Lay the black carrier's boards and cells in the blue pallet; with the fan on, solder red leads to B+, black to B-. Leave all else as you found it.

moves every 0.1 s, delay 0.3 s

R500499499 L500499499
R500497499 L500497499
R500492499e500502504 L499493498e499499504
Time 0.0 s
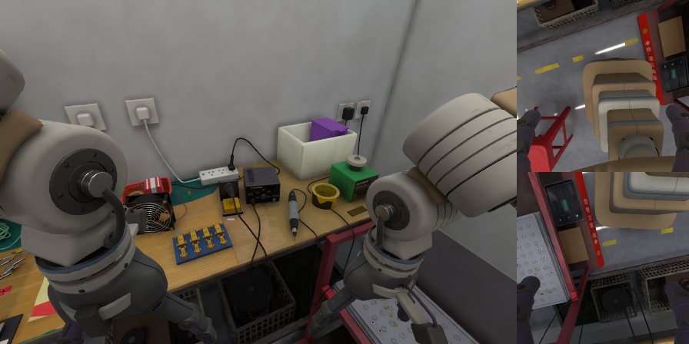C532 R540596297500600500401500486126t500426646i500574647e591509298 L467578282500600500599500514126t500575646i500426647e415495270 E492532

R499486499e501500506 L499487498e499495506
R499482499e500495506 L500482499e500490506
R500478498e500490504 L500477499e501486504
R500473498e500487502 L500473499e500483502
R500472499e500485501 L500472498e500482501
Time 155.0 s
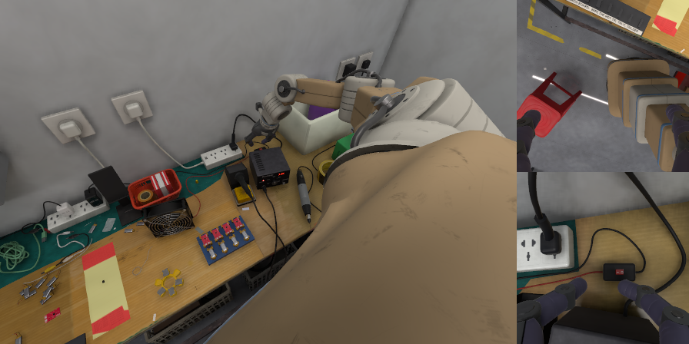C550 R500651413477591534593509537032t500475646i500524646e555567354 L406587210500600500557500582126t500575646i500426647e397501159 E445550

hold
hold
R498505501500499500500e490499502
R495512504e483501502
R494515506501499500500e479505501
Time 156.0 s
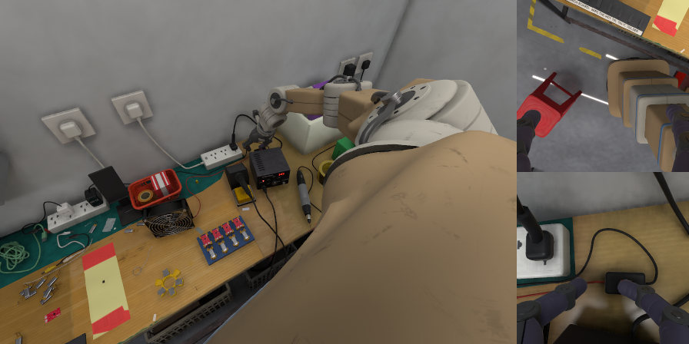C550 R497660416477591534592509539032t500475646i500524646e546570354 L406587210500600500557500582126t500575646i500426647e397501159 E445550

R500505498i500502501e492500501
R500505498
R501504498i500506502
R501503498i500507503
R501501498i500508503
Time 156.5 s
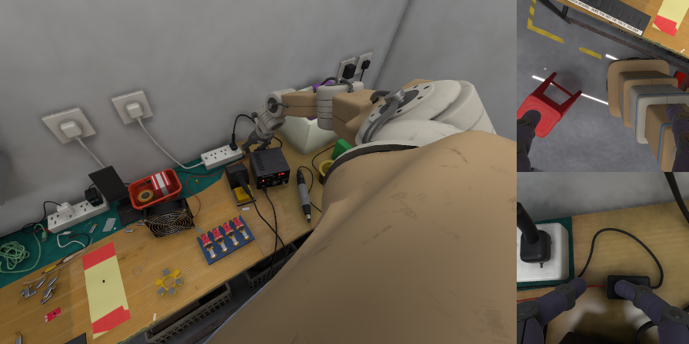C550 R497663416477591535592509539027t500475646i500519645e543571354 L406587211500600500557500582126t500575646i500426647e397502160 E445550

R502499498i500509504
R503496499i500510504
R503492499i500510503e503492504
R504485495500500500500i500508502e510486506
R505479491i500500499
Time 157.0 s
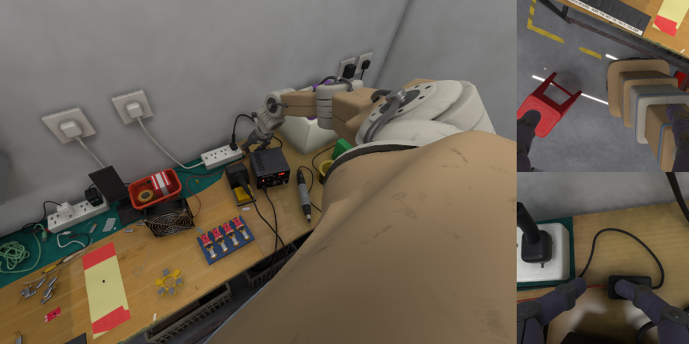C550 R497662416477591535592509539029t500475646i500521646e543570355 L406587211500600500557500582126t500575646i500426647e397502159 E445550

R507476489i500496498
R507476489i500495498
R505484493
hold
R500498499
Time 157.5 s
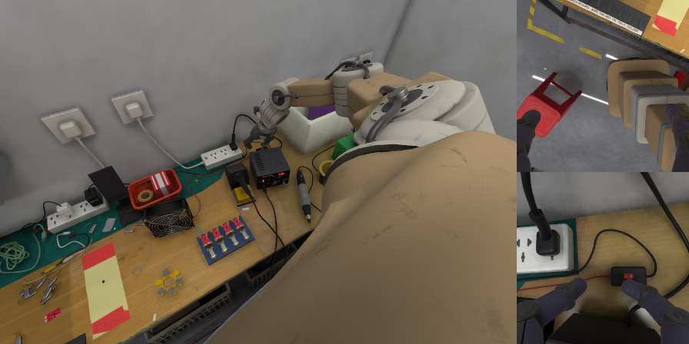C550 R499653413477591535592508539034t500475646i500526647e553562357 L406587210500600500557500582126t500575646i500426647e397501159 E445550

hold
hold
hold
hold
hold
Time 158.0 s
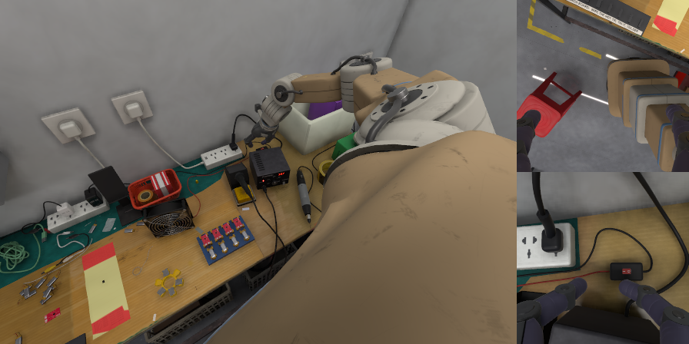C550 R500651412477591535592509539033t500475646i500525647e554561357 L406587210500600500557500582126t500575646i500426647e397501159 E445550

hold
hold
hold
hold
hold
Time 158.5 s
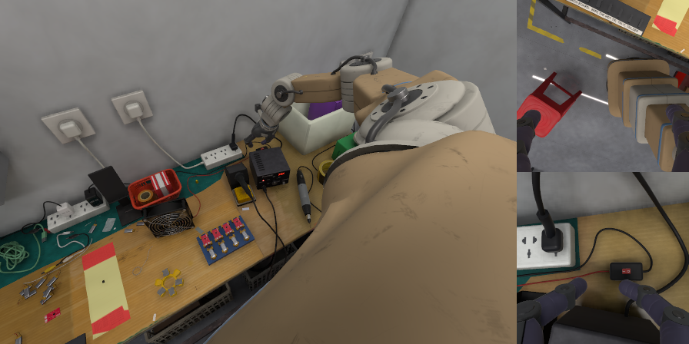C550 R500651412477591535592509539033t500475646i500525647e554561357 L406587210500600500557500582126t500575646i500426647e397502159 E445550

hold
R500494499t500498500i500501500
R500489499
R501483498
R500480498i500501500
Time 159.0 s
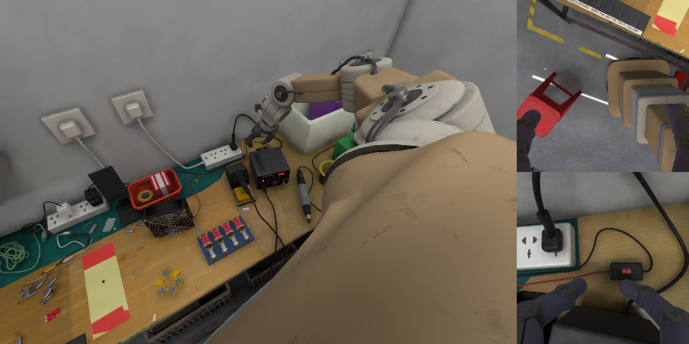C550 R500651412477591535592509539033t500475646i500525647e554561357 L406587210500600500557500582126t500575646i500426647e397502159 E445550

R500477498499504499500
R499477497498510499500
R498479495497519499500
R498481492495528498500
R496483488493536498500
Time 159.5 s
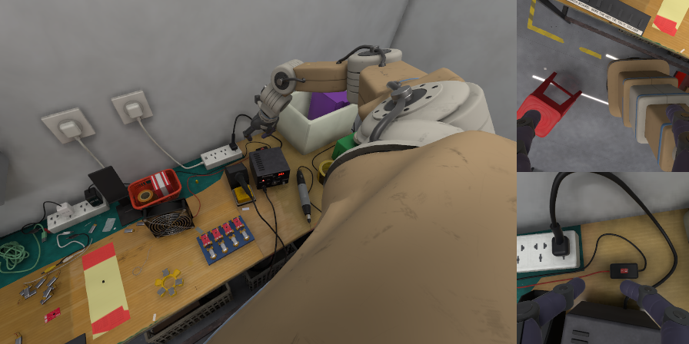C550 R500642412479591535593508535036t500473646i500526647e556557357 L406587210500600500557500582126t500575646i500426647e397502159 E445550

R495486484492542499500
R495490479492545500500e458500503
R494493476492545501500e461489503
R494494474492545503500e467482503
R494495472493546504500e474479502
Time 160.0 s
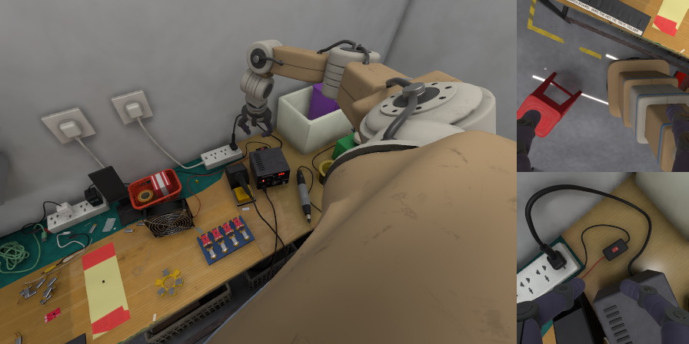C550 R499634406500595530596508473036t500473646i500526647e545557359 L406587210500600500557500582126t500575646i500426647e397501159 E445550

R495496471494546504500e481482501
R496496472495545505500e490487501
R496497472496545507500e500488502
R496497472497545508500e508489502
R496497472498544508500e514490501
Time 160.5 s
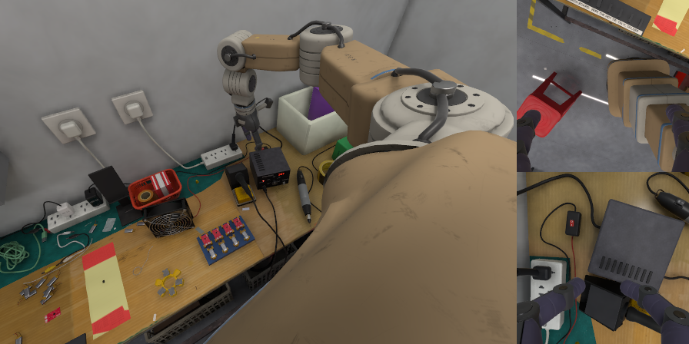C550 R496632392511599512543506410036t500473646i500526647e532548361 L406587210500600500557500582126t500575646i500426647e397501159 E445550

R495497472499545509500e515490502
R496497471501546509500e518495501
R496497471502545508500
R496499472503543507500
R496501474504541506500
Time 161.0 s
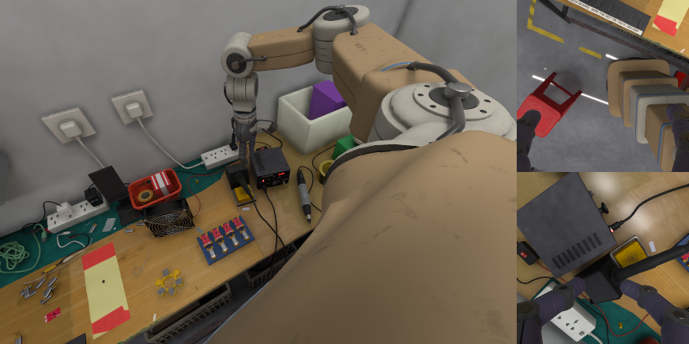C550 R493632377502600503461503408036t500473646i500526647e538542362 L406587210500600500557500582126t500575646i500426647e397501159 E445550

R496505479503533505500
R497508485502524503500
R499511490502514502500
R500512494501507501500
R501511496
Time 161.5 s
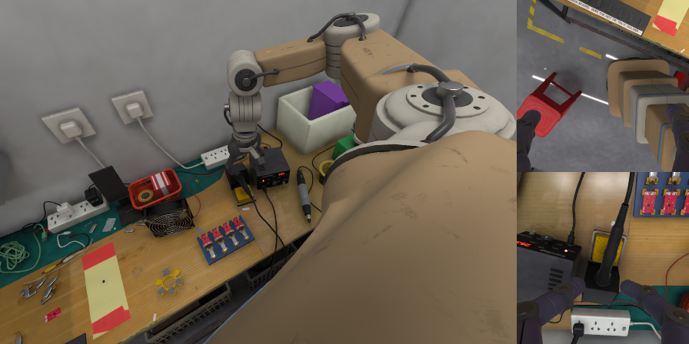C550 R490634365495599511411501455036t500473646i500526647e543545362 L406587210500600500557500582126t500575646i500426647e397502159 E445550

R500507498500501500500
R500503499
hold
hold
hold
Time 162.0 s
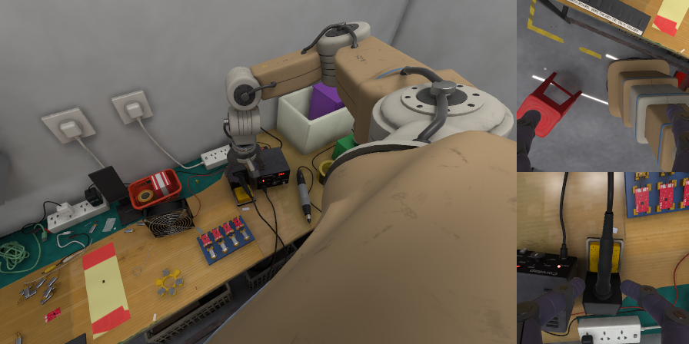C550 R490639363496599513406500465036t500473646i500526647e541548361 L406587210500600500557500582126t500575646i500426647e397502159 E445550

hold
hold
hold
R500506500
R499514501
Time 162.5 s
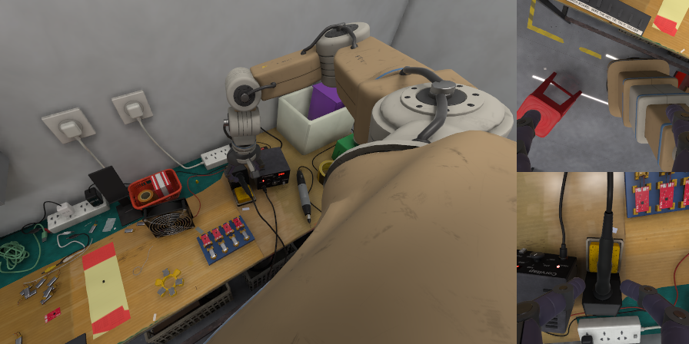C550 R490640363495599513406500465036t500473646i500526647e541548361 L406587210500600500557500582126t500575646i500426647e397502159 E445550

R499519501500501501500
R499518501
R500514501
R500510500e493503499
hold
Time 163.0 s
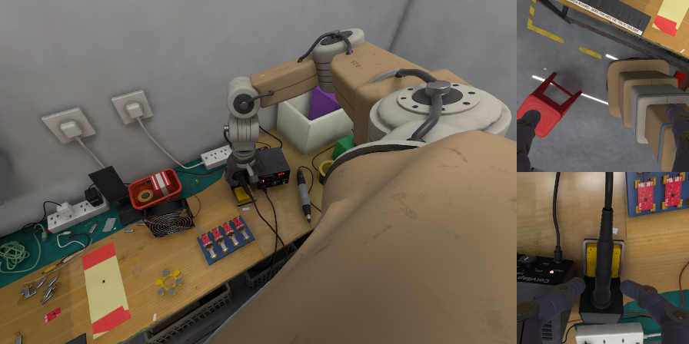C550 R489646363495599513406500465036t500473646i500526647e540551361 L406587210500600500557500582126t500575646i500426647e397502159 E445550

hold
hold
Rt500502500i500499500
Rt500506500i500495500
hold
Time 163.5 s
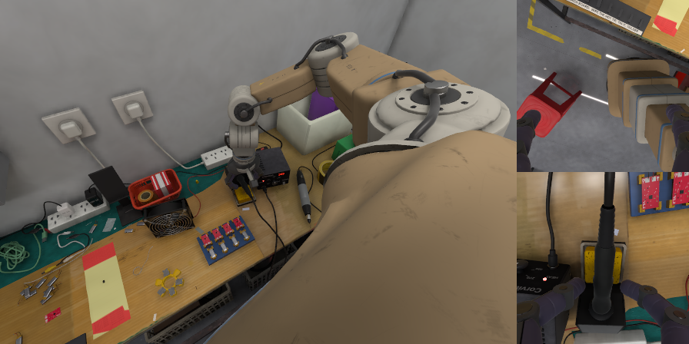C550 R489650364495599513406500465036t500473646i500526647e538553361 L406587210500600500557500582126t500575646i500426647e397502159 E445550

R501499499t500506500i500495500
Rt500506500i500495500
Rt500506500i500495500
Rt500506500i500495500
Rt500506500i500495500
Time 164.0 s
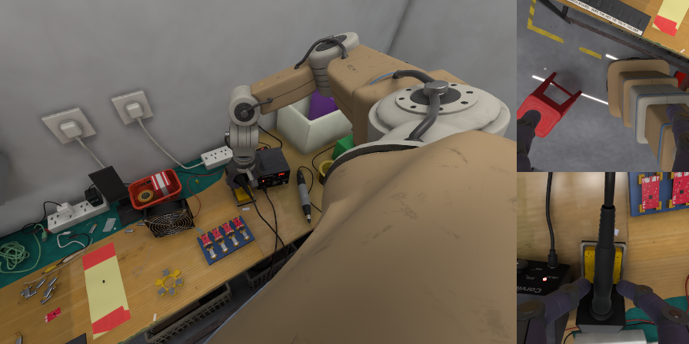C550 R489650364495599513406499465024t500480646i500521647e539553360 L406587210500600500557500582126t500575646i500426647e397502159 E445550

Rt500502499i500498499
Rt500515493i500478490
Rt500526485i500462477
Rt500533479i500454467
Ri500455469
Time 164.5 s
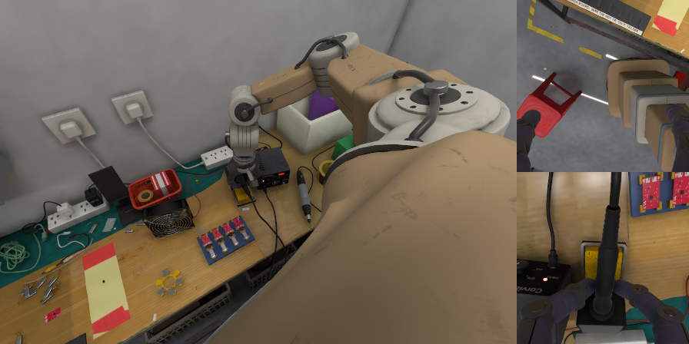C550 R489650364495599513406499465016t500485647i500518647e539553361 L406587210500600500557500582126t500575646i500426647e397502159 E445550

Ri500455469
Rt500531481
hold
hold
hold
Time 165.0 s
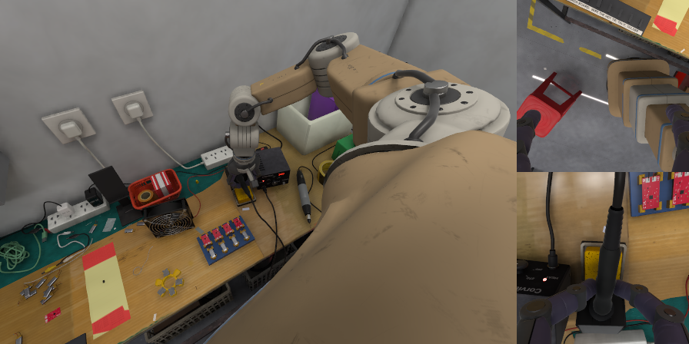C550 R489650364495599513406499465012t500488645i500516646e539553360 L406587210500600500557500582126t500575646i500426647e397502159 E445550

hold
hold
hold
R501497496
R503494492
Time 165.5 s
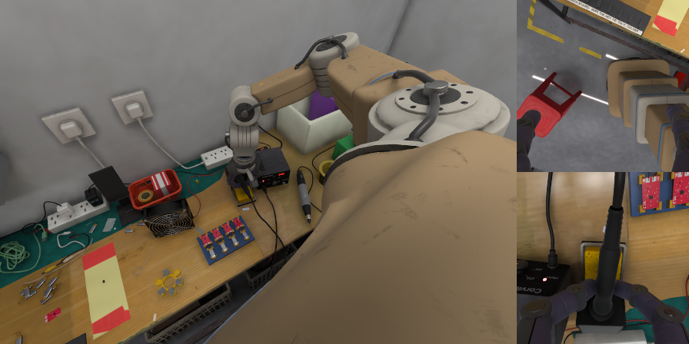C550 R489650364495599513406499465012t500487645i500516646e539553360 L406587210500600500557500582126t500575646i500426647e397502159 E445550

R505492487
R507491483
R509488477
R511485470
R512483467
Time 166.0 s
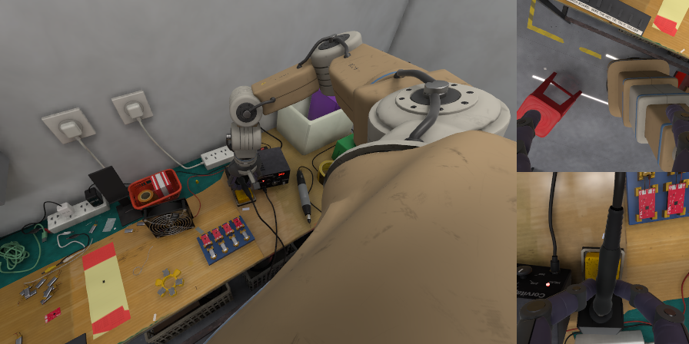C550 R491648360495599513406499465012t500488645i500516646e540552361 L406587210500600500557500582126t500575646i500426647e397502159 E445550

R512482466
R511485470e490490502
R509488476e488489502
R506492486e491492501
hold
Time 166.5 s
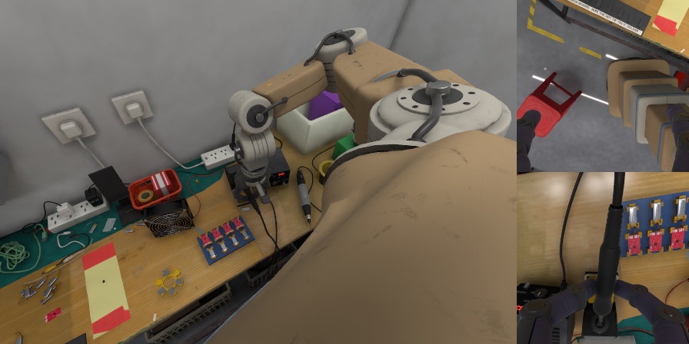C550 R496641344494599513406499465012t500488645i500516646e541551361 L406587210500600500557500582126t500575646i500426647e397502159 E445550

R501498498
hold
hold
hold
hold
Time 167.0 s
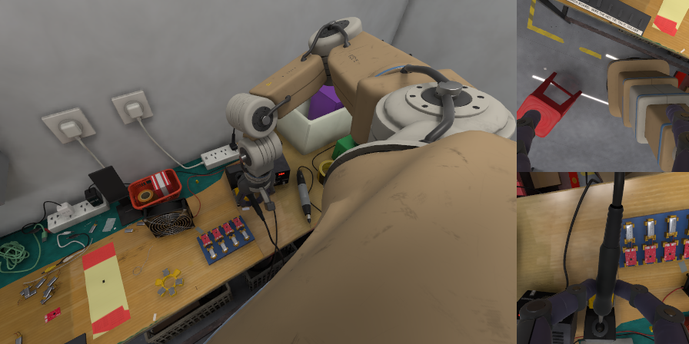C550 R498638339495599513406499465012t500488645i500516646e538547362 L406587210500600500557500582126t500575646i500426647e397502159 E445550

hold
R504508500500496500500
R507517502500492499500
R510521503499490499500
R511521504499489500500
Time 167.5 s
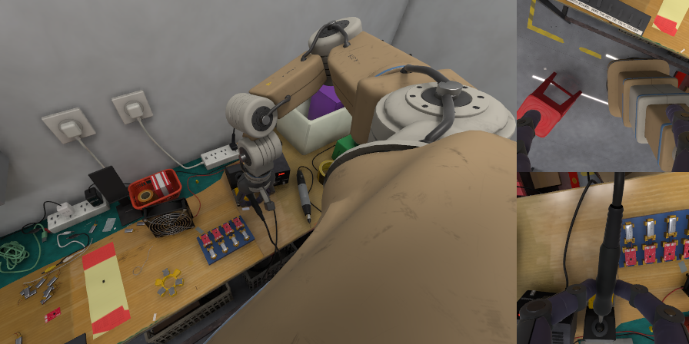C550 R498639339494599513406499465012t500488645i500516646e538547362 L406587210500600500557500582126t500575646i500426647e397502159 E445550

R510517504499491500500
R508511501500493500500
R507505496
R506501492500499500500
R506499490
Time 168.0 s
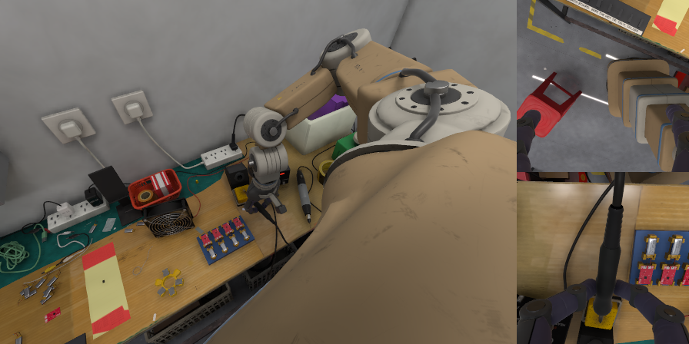C550 R503649342494599511414500449012t500488645i500516646e545552361 L406587210500600500557500582126t500575646i500426647e397502159 E445550

R506498490t500530482i500454468
hold
hold
hold
R500499499
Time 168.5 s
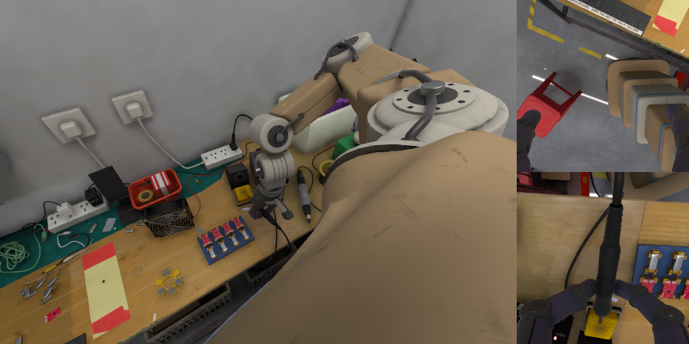C550 R506651338494599511415500447012t500487645i500516646e546553360 L406587210500600500557500582126t500575646i500426647e397502159 E445550

hold
R500500499
hold
hold
hold
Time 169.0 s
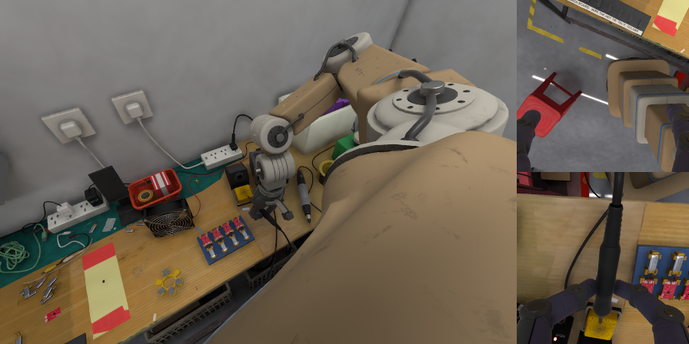C550 R506651338494599511415500447012t500487645i500516646e546553360 L406587210500600500557500582126t500575646i500426647e397502159 E445550

hold
hold
hold
R501489493
R501480486
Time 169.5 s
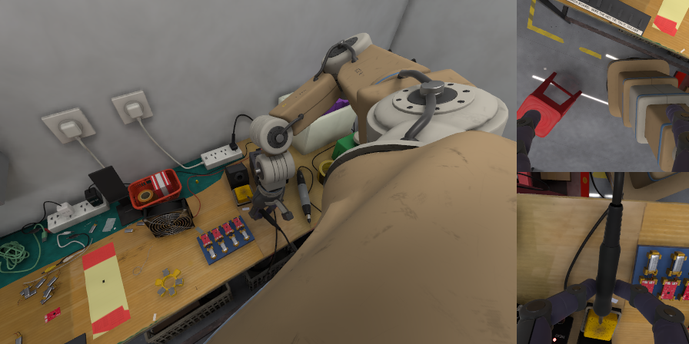C550 R506651338494599511415500447012t500487645i500516646e546554360 L406587210500600500557500582126t500575646i500426647e397502159 E445550

R496479477500499500500
R489484468499498499500e455496501
R481489461499495499500e432493496
R476493459499493499500e423492486
R472496461499492498500e425490479
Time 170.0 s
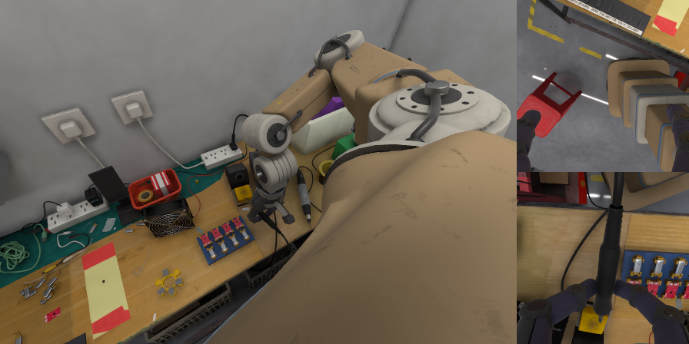C550 R504644330493599510416500446012t500487645i500516646e542552361 L406587210500600500557500582126t500575646i500426647e397502159 E445550

R468497464499491498500e436492475
R464498469498491499500e454496475
R460499472498491499500
R458500475498490499500
R458501476498490499500
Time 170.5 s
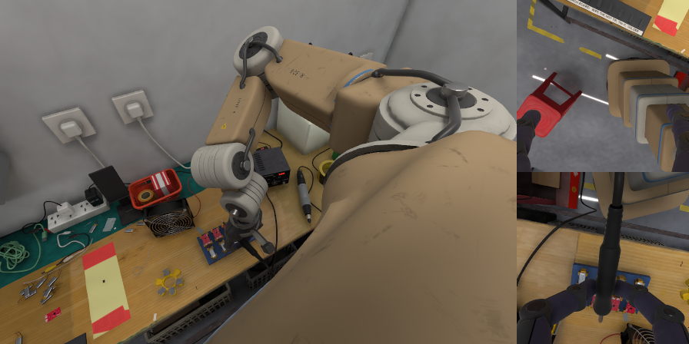C550 R490642311495600508424501435012t500487645i500516646e505549353 L406587210500600500557500582126t500575646i500426647e398501160 E445550

R457502476498490499500
R458504477499491500500
R462507479499492500500
R466509482499493500500e481504474
R467511482499496500500e482504472
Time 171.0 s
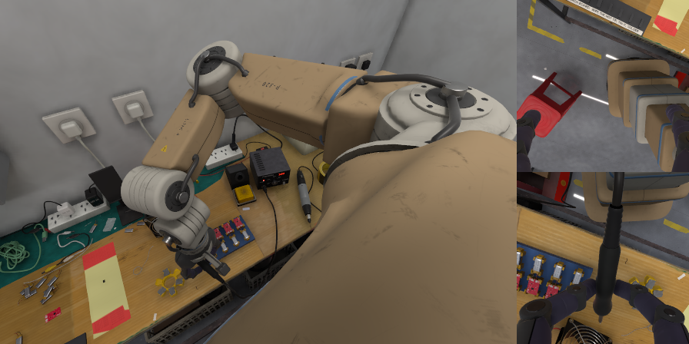C550 R466643297496600504437501422012t500487645i500516646e488549339 L406587210500600500557500582126t500575646i500426647e398501160 E445550

R467513481e483509468
R473512483500499501500e488514472
R480510487
R490505493
hold
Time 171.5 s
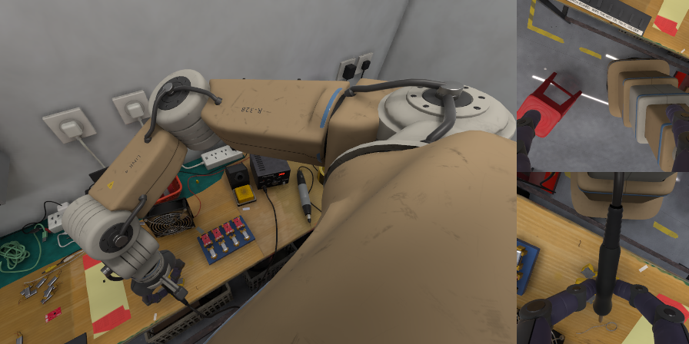C550 R447650287498600502444501417012t500487645i500516646e477552323 L406587210500600500557500582126t500575646i500426647e398502160 E445550

hold
hold
hold
hold
R502498501
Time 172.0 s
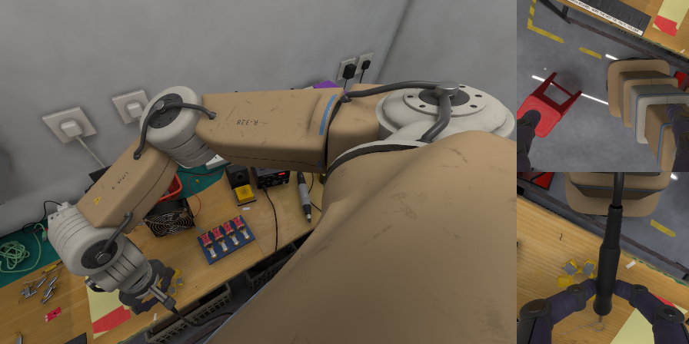C550 R443652284497600503444500417012t500487645i500516646e475555317 L406587211500600500557500582126t500575646i500426647e398501160 E445550

hold
hold
R502499501
hold
hold
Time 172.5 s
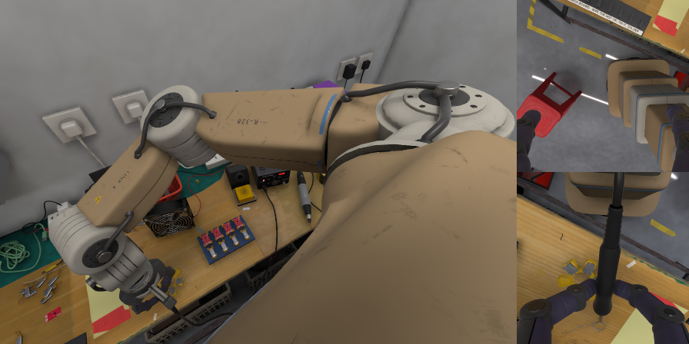C550 R443652284497600503444500417012t500487645i500516646e475555318 L406587211500600500557500582126t500575646i500426647e398501160 E445550

hold
R495500504
R490501508
R490502509
R493502507
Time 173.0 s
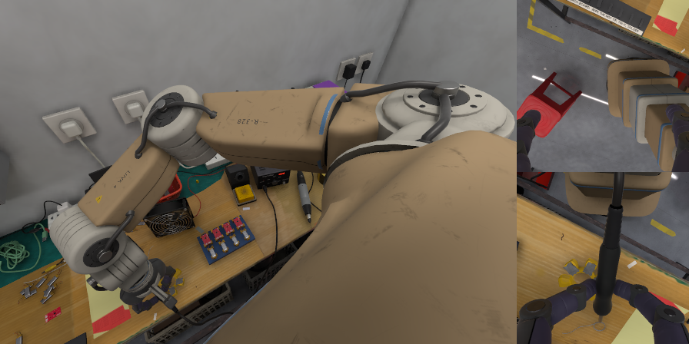C550 R442652285497600503444500417012t500487645i500516646e475555318 L406587211500600500557500582126t500575646i500426647e398501160 E445550

R497504504
R500504501
R500502501
R499500501
hold
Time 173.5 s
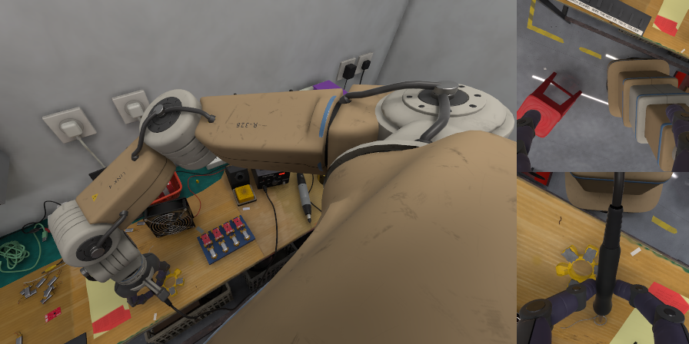C550 R438654288497600503444500417012t500487645i500516646e475556316 L406587211500600500557500582126t500575646i500426647e398501160 E445550

Ri500454467
R501498501
hold
R501499501
hold
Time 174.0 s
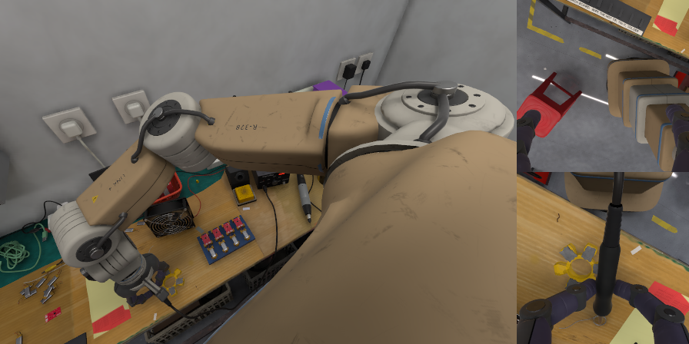C550 R437655288497600503444500417012t500487645i500516646e475556316 L406587211500600500557500582126t500575646i500426647e398501160 E445550

R501499500
hold
R501498500
R501498501
hold
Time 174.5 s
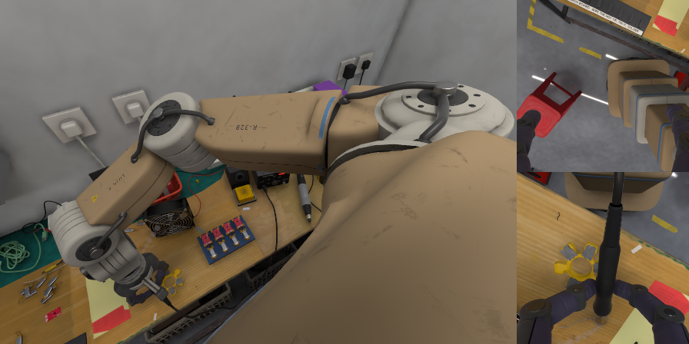C550 R437655289497600503444500417012t500487645i500516646e475556316 L406587211500600500557500582126t500575646i500426647e398501160 E445550

hold
R501499501
R500499501
hold
R501498500
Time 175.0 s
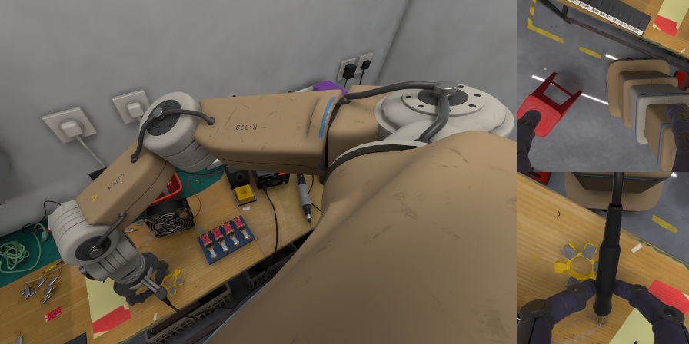C550 R437655289497600503444500417012t500487645i500516646e475556316 L406587211500600500557500582126t500575646i500426647e398501160 E445550

hold
R501498501
hold
R501497501
R503488500
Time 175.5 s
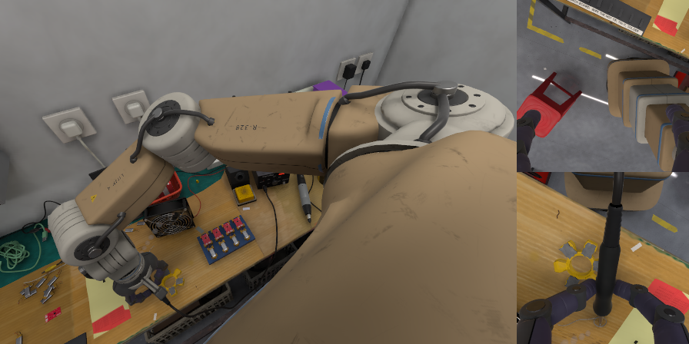C550 R436655289497600503444500417012t500487645i500516646e474556316 L406587211500600500557500582126t500575646i500426647e398501160 E445550

R507479501
R514476504500497500500
R523478509500493500500
R538484517500489500500
R551491522500487500500e524490540
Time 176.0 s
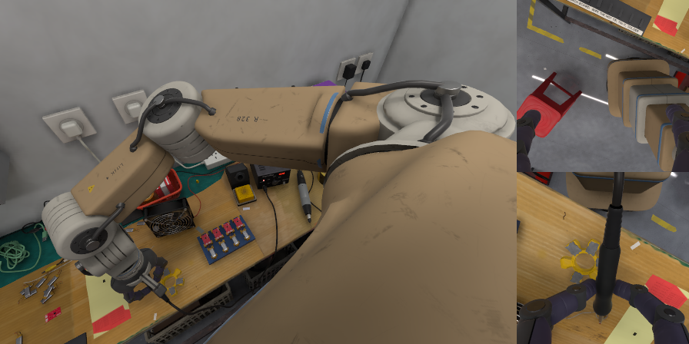C550 R438649290496600503445500417012t500487645i500516646e475554318 L406587211500600500557500582126t500575646i500426647e398501160 E445550

R558496526500486501500e530492541
R560498527500485501500
R561500528500485500500t500529483i500454466
R559500528501486500500
R551503527501487500500
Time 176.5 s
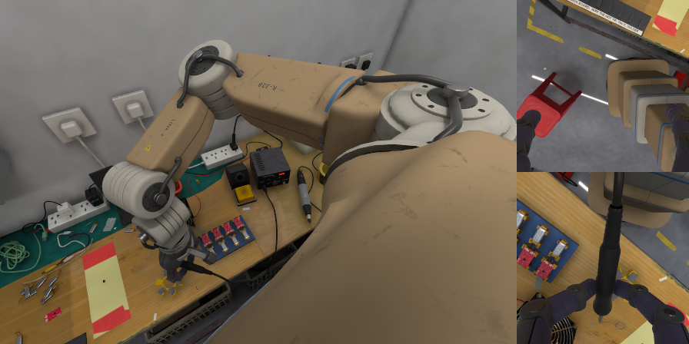C550 R461644300494600502464500407012t500487645i500516646e485548337 L406587210500600500557500582126t500575646i500426647e398501160 E445550

R542506524500489500500
R532507519
R522506513500498499500
R512504506
hold
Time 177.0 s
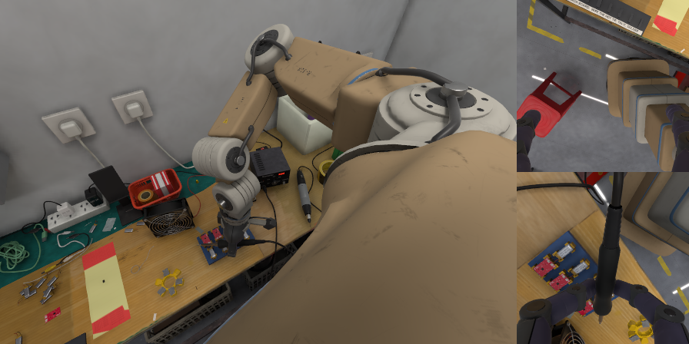C550 R488646314492600501487500401012t500487645i500516646e510549355 L406587210500600500557500582126t500575646i500426647e397501159 E445550

hold
hold
hold
hold
R500498499
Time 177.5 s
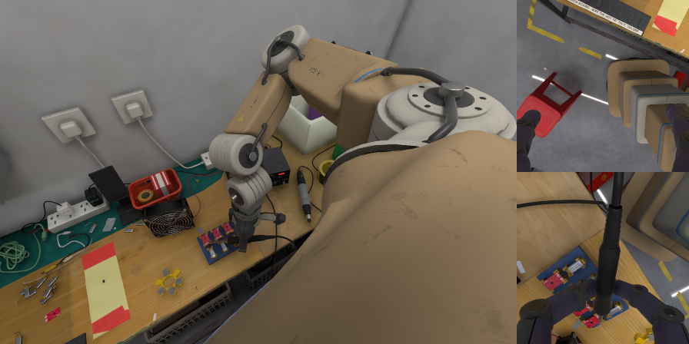C550 R492648317493600501488500401012t500487645i500516646e517550358 L406587210500600500557500582126t500575646i500426647e397501159 E445550

hold
R500499499
hold
hold
hold
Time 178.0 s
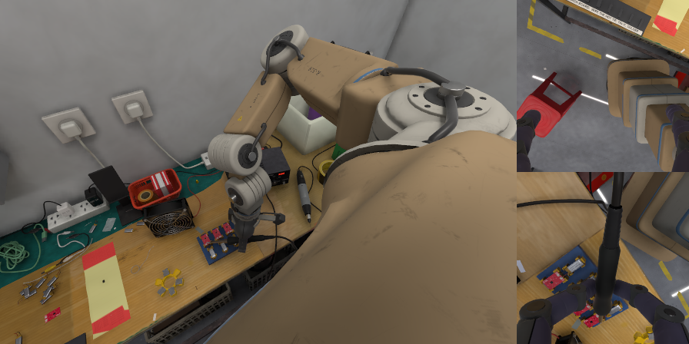C550 R492648317493600501488500401012t500487645i500516646e517550358 L406587210500600500557500582126t500575646i500426647e397501159 E445550

hold
R500502500
R500506500
R500507500
R501505499e499503499
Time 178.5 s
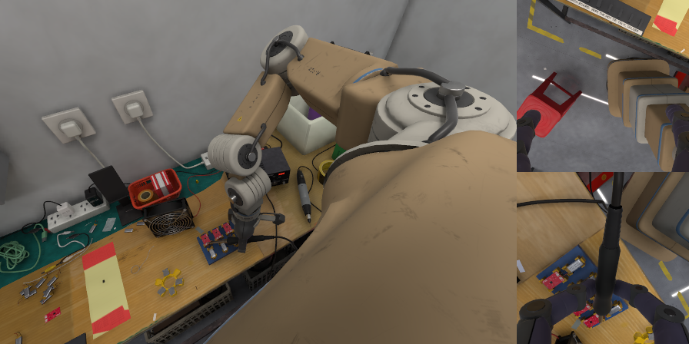C550 R492648317493600501488500401012t500487645i500516646e517550358 L406587210500600500557500582126t500575646i500426647e397501159 E445550

Re499500500
R501499499500500501500
hold
R501499500
hold
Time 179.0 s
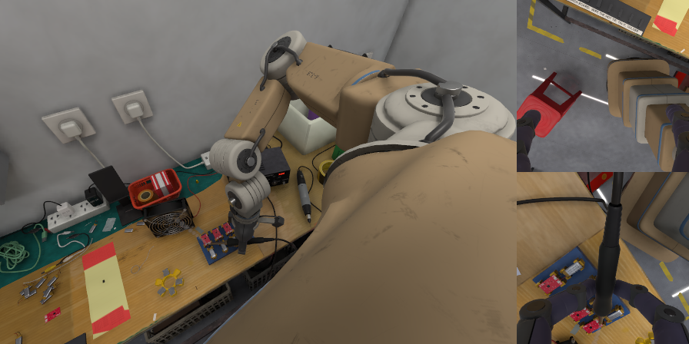C550 R491651317493600501488500401012t500487645i500516646e517552357 L406587210500600500557500582126t500575646i500426647e397501159 E445550

hold
hold
hold
hold
hold
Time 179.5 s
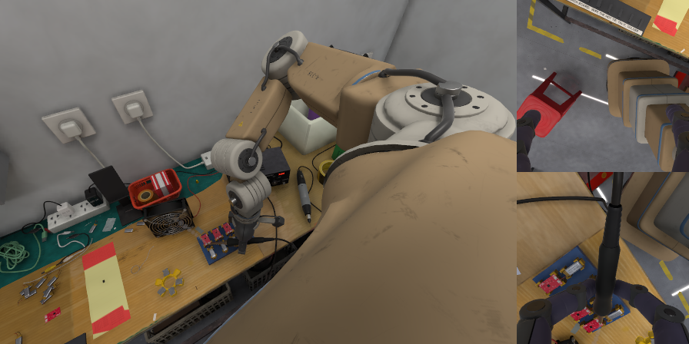C550 R491651317492600501488500401012t500487645i500516646e517552357 L406587210500600500557500582126t500575646i500426647e397501159 E445550

hold
hold
hold
hold
hold
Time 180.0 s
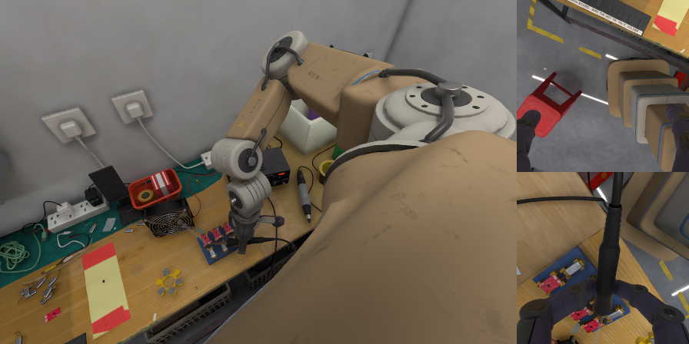C550 R491651317492600501488500401012t500487645i500516646e517552357 L406587210500600500557500582126t500575646i500426647e397501159 E445550

hold
hold
hold
R502496500
R504495501
